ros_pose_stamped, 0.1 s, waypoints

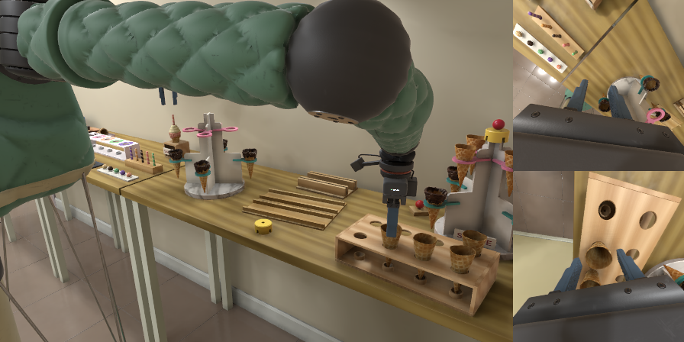R 627 -604 127, 0 0 -100, 87 49 0, 65. L 672 414 303, -1 0 -100, 64 -77 -1, 39. Base. Camera -132 -1004 555, 63 71 -33, 74 -67 -4
right_pose: {position: {x: 0.6269, y: -0.6039, z: 0.1266}, orientation: {x: -0.505, y: -0.863, z: 0.001, w: 0.000}}
right_gripper: {position: 0.0646}
left_pose: {position: {x: 0.6719, y: 0.4137, z: 0.3031}, orientation: {x: -0.941, y: -0.339, z: 0.002, w: 0.003}}
left_gripper: {position: 0.0386}
base: {forward: 0.0000, left: 0.0000, turn_left: 0.000}

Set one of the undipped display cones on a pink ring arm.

right_pose: {position: {x: 0.6263, y: -0.6040, z: 0.1102}, orientation: {x: -0.505, y: -0.863, z: 0.001, w: 0.000}}
left_pose: {position: {x: 0.6719, y: 0.4135, z: 0.3033}, orientation: {x: -0.941, y: -0.339, z: 0.004, w: 0.002}}
